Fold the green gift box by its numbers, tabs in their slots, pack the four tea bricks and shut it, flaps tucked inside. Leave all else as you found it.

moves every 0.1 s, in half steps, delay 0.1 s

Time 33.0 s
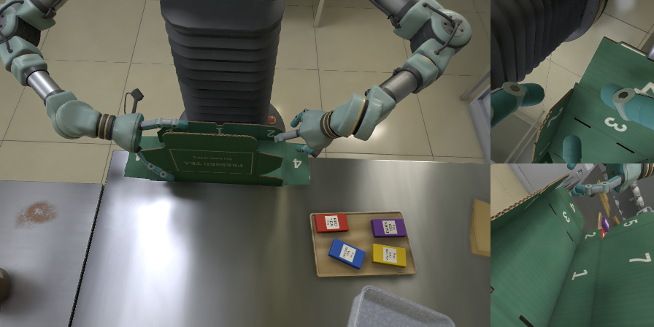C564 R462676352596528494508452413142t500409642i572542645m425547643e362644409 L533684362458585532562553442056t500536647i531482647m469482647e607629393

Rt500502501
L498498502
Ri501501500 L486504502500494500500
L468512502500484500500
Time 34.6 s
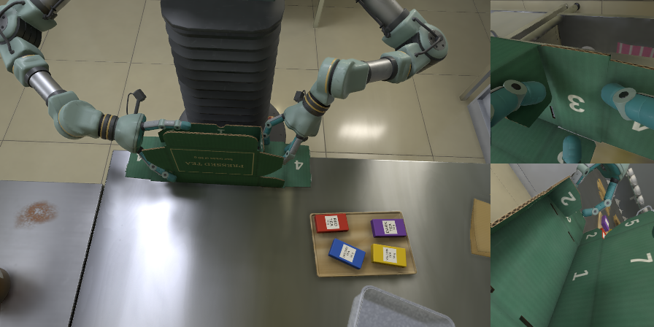C564 R463676351596528493508452413142t500411642i571541646m424547643e363645409 L523687353456586473578551537056t500537647i531484647m469482647e610649405

Rt500501501i502501499m502497501 L453488490501524494500t500499500
Rm501497501 L498494498500510496500i500497500
L554498500500494502500i501498500
Rt500506503i496498502m506493504 L597498500497484508500i502499500
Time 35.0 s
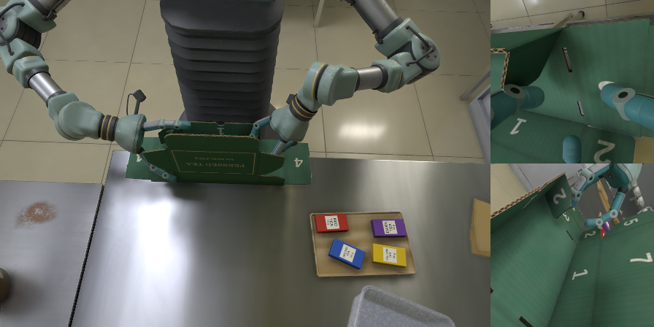C564 R463676351596528494509452413142t500408641i573542645m425547643e363645408 L517685351455587479583549527056t500536647i529480647m469482647e603648396

Rt500509504i492495503m511491505 L596500475497472508500i502500500
Rt500510504i490494503m513490506 L564498437497460506500i502501500
Rt500506502i496498501m508493504 L516502419498456502500i501502500
Rt500503501i502501499m503496502 L479506427500464500500
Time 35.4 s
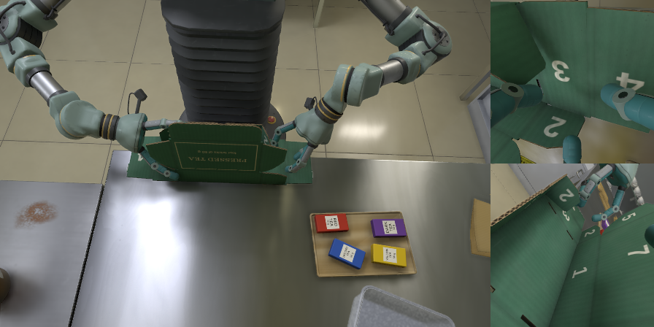C564 R464676352596528494509452413142t500412643i566538648m429545644e363645408 L530686347455585472577552537057t500536647i531480647m469482647e612647406

Rt500501501i505503499m500497501 L467510454500486500500
Rt500501501i505503499m499498501 L474514483500512500500e477504475
Rt500501501i504503499m499498501 L488512503498544498500
Ri503502498m500497500 L494508515498576498500
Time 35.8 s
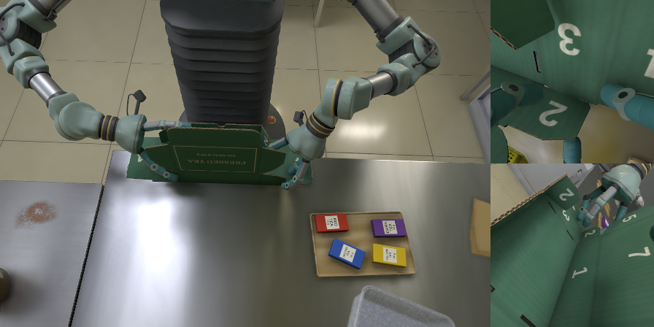C564 R463677351596528494508452413142t500411643i570540647m427546644e363645408 L526688337458585468573552545057t500536647i532482647m469482647e605650400

Rt500502501m501497501 L498502520500600500500
Rt500502501i502501499m501497501 L497500522500612500500t500502500
L499498522500618502500
Rm501497501 L503498525500620502500t500504501
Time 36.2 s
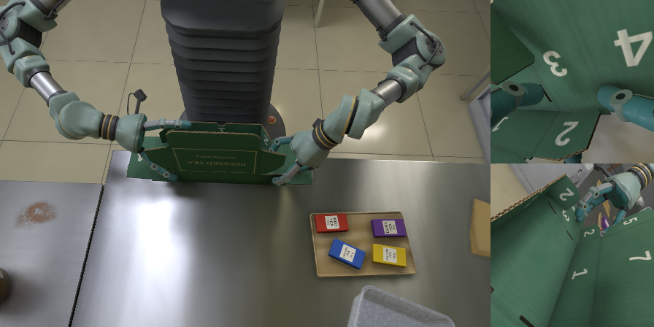C564 R464676352596528494508452413142t500409642i572542645m425546643e363645408 L526689341449586495586551500055t500533646i532482647m467482647e605645396

Ri501500500m500497501 L499492528500596502500t500505501m502499499
L488486533500560500500t500506501
Rt500503501 L474484535499508492500m504498499e491502493
L460486531494462481500t500504501m503497500e496518503
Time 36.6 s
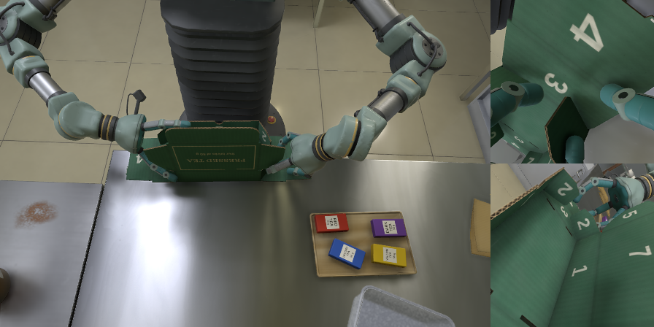C564 R463677351596528494509452413142t500408641i574542645m425545644e363645409 L525688346452585521575552459057t500537647i532482647m468485646e599639388

Rm501498500 L454488527493432473500m501495501
Rt500504502i498499500m504498501 L455488521491428477500t500499500
Rt500507504i495497502m507497503 L458490515490440481500t500500499i502499500m496491501
Rt500509505i493496503m508497504 L456492511490462483500m495490501
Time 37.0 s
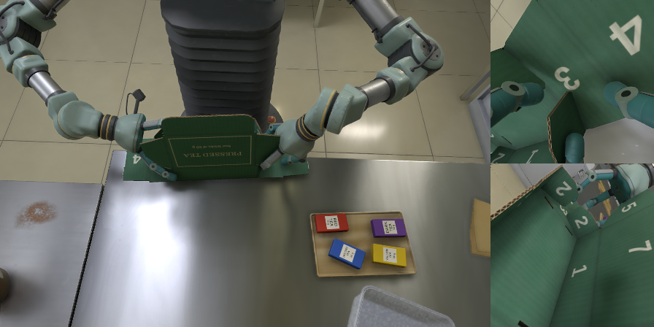C564 R463677352596528495509452413142t500408641i572541646m426544644e363645409 L519686349460592503591540486056t500539647i532482647m471486646e599641389

Rt500509504m506497503 L453492508492482481500t500503500i504497500m492488501
Rm503498501 L449490506492494479500m493487501
L447490506494500481500t500505500i507495500m491485501
R512496501m502497501 L453494506496502483500t500508500i511491500m488483500
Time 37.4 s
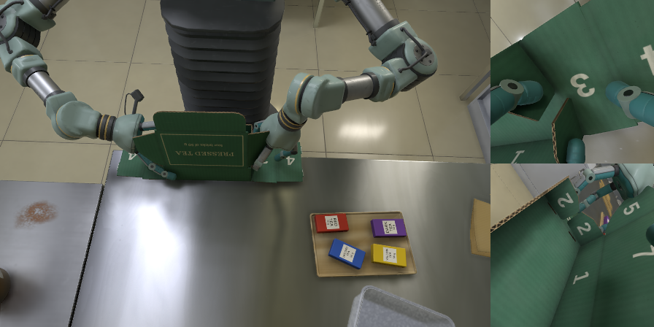C564 R462677352596529495510452413142t500408641i567538648m429544645e362644409 L514686349470595495595530497064t500541647i534483646m463483646e594641385

Rt500508504i502502499m500498501 L459496507498504486500t500505500i510491500m492484500
Rt500508504i504502498m500497501 L465498508497504488500t500511500i517487499m487478499
Rt500508505i505503498m500497501 L467498510t500509500i519487499m487476499
Rt500508505 L473498509497506494500i519487498m488477498
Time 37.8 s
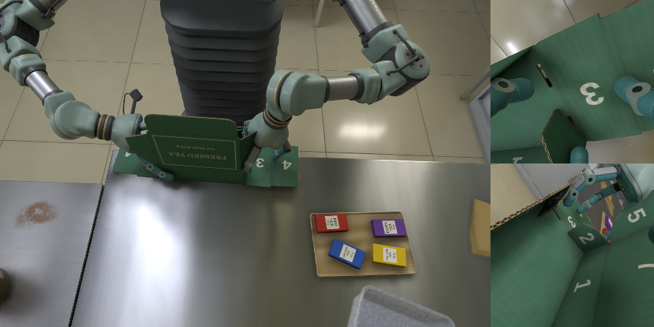C564 R461677352595530495510453413142t500404638i569540647m425546643e362644409 L509685349477597494597523499086t500552647i541475647m451479646e588638379

Ri503502499m502497502 Lt500503500i518490498m491479498
Ri501501499m504495503 L483498508i518493497m494480497
Rt500517510i495497502m510492506 L485492510i517494497m496480497
Rt500518510 L486474512i516495497m497483497
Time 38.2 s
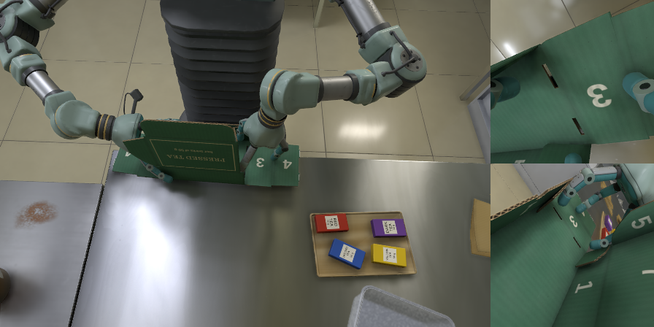C564 R461677352595530495510453413142t500399635i572541646m422548641e362644409 L508685349479598494598521499099t500556647i546469647m447471647e585638378

Rm510491506 L490454515498506500500i516496497m497486497
Rm508490506 L498434518498504504500t500497500i504503499m498500499
Rm505489505 L516430518501498512500t500490500i492510500m506513501
L544444517505488527500t500483499i482514498m516519500
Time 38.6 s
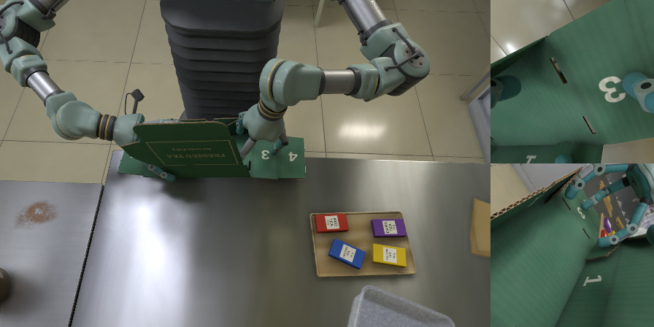C564 R462676352596529495510453413142t500405639i567538648m426548643e363644408 L507678351478597494598522498097t500555647i545471647m452464647e585635377

Rt500509505m506490504 L571464513509478541500i484511497m517515498
Ri499499500m509492504 L589480511512472552500t500503500i506497500m498501499
Rt500506503i496498502m510494505 L594484509515468556500t500515501i517490502m486493500
Rt500510504i491495502m514492506 L590488507523466559500
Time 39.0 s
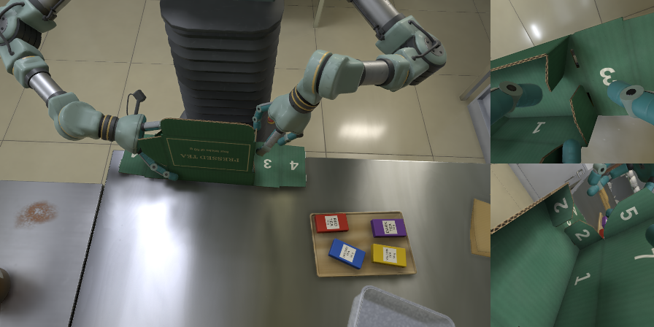C564 R463677351596528494509452413142t500412643i566538648m427543644e363645408 L516673353460592496591540509064t500542646i532481645m465479646e599638387

Rt500511505i490495503m515490507 L578492503533462562500t500501500i503498500m498499500
Rt500509504i495497501m511490506 L559500497548454566500t500504500i505497500m496498500
Rt500507503i502501499m506491504 L537508490564450570500t500513500i511494500m489494500
Rt500507503i506503498m504491503 L516514486578450570500t500520500i519489500m481489500
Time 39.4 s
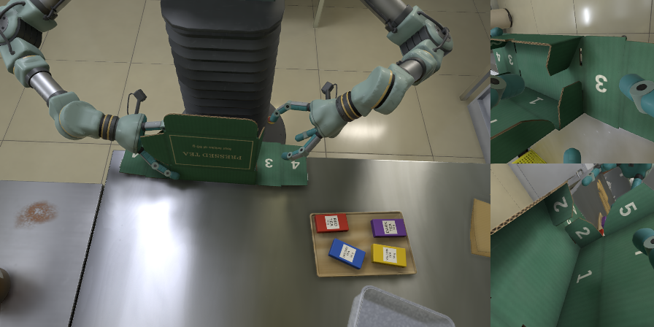C564 R464676351596528494508452413141t500413644i557533651m432546646e363645408 L529671353428569499562566542095t500555647i548472647m452472647e612646407

Rt500506503i507504498m503492503 L504516484581458566500t500523499i522488498m478487498
Ri506503498m502492502 L498514486572468555500t500522495i521488494m479488494
Rt500506502m502493502 L497508490556480541500t500516495
Ri503502499m503494502 L497504496531490524500t500510496
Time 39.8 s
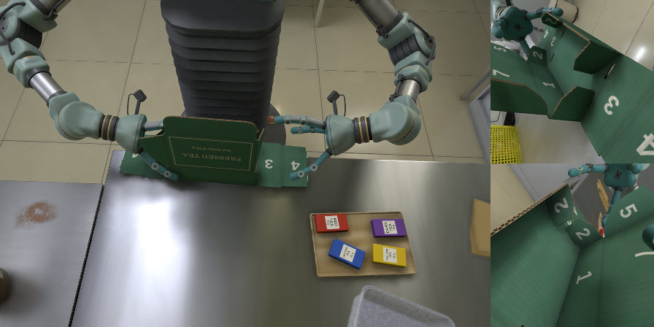C564 R464677351596528494508452413142t500413644i565537648m429545645e363645408 L530673351408538503525554581142t500584644i573458644m427458644e611658414

Rt500505502
Ri502501499m503495502 Lt500503499
Rt500504502 Lt500499500
hold
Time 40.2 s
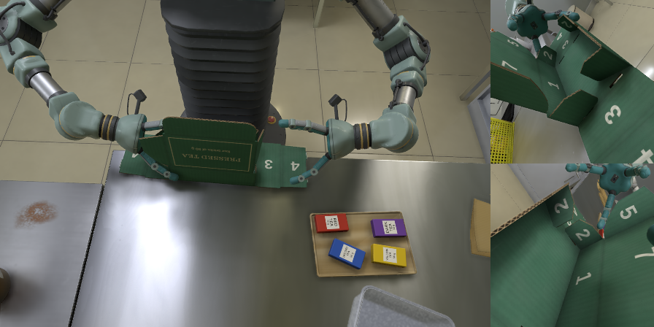C564 R464676351596528494508452413142t500414644i567539647m428545645e363645408 L529673350405531504519547586142t500592642i578455642m422455642e609661414

Ri501501500
R500500500502500500500t500504502 L486496500
R500502498506498499500 L468496498500502502500
R500502496510496499500 L444498495
R498504496510496499500 L426498493498504504500
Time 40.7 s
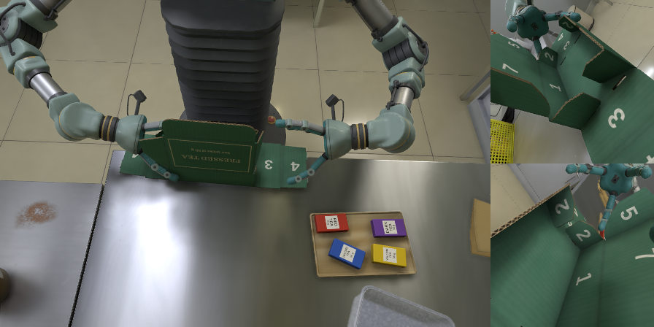C564 R464677351596528495509453412142t500414645i569540647m427545644e363645408 L528673350405531504519548586142t500590642i578455642m422455642e608661413

Rm503495503 L420498492498504504500
R500502500504498500500 L420498496498504504500
L425500501
L431502504
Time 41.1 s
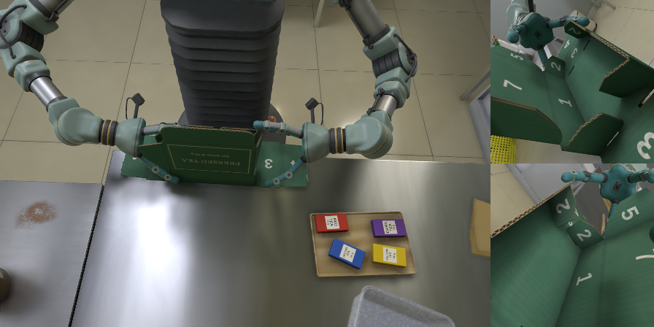C564 R463678350596527498510458410142t500414645i569540647m426546644e365645407 L513673348404528506520549585142t500590642i578455642m422455642e601665408

L441504505
Rt500503501m504496502 L447504506
Rt500501501m502498501 L463502504
Rt500499500m499500500
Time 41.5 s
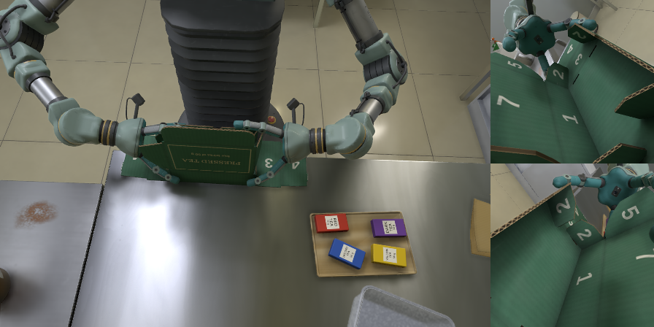C564 R464678350596528498510458410142t500414645i569540647m426546644e365645406 L503674349404528507520549585142t500590642i578455642m422455642e596668405

Rt500498499i502501500m498501499 L494498503
Rt500498498i503502498m498501498
R502496502t500497498i504502498m498501498
Rt500492494i511506493m493502494 Lm500500501
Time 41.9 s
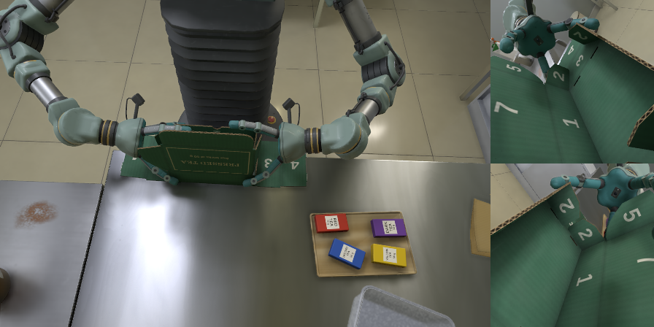C564 R463678350596528498511458410142t500410643i570541646m423548642e365645406 L502674349404528507520549585142t500591641i578455642m421454641e595669405

Rt500490492i512507492m491502493
Rt500495495m494501495
Rt500500499m498500499 Lt500498501m503503502
R498498502t500502502m501499501
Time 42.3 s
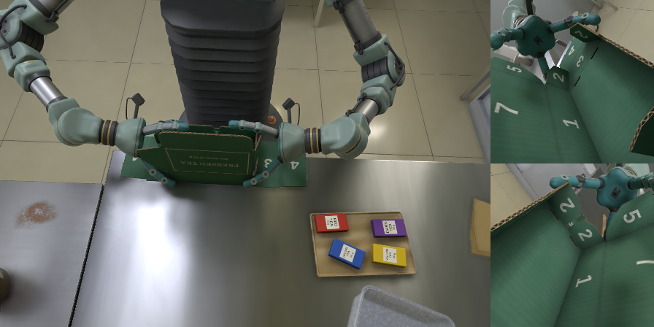C564 R464678350596528498511458410142t500402636i582547639m415549636e365645406 L502674349404528507520549585142t500592641i578455642m420453640e595669405

R479496504498502500500t500502502 Lm504503503
R455494507 Lt500497502m503503503
R422490511496504500500m501499501
R400488514494504501500t500503502i497498502m502498502 Lm504504502
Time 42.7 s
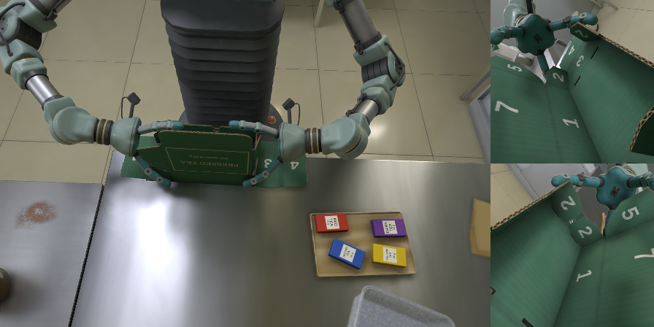C564 R459677351596528497510457410142t500404638i583548638m416549637e363645408 L502675349404528506520549585142t500591641i578455642m421453641e595669405

R404488513494504503500t500511507i490494507m509494507 L500498502t500497501
R426488509495502505500t500512508i489494508m510494508 L500502502m503504501
R449492506499500508500t500511506i490494506m510494507 L500506500502500500500
R457492503499500512500t500508503i490494503m511494504 L502508500
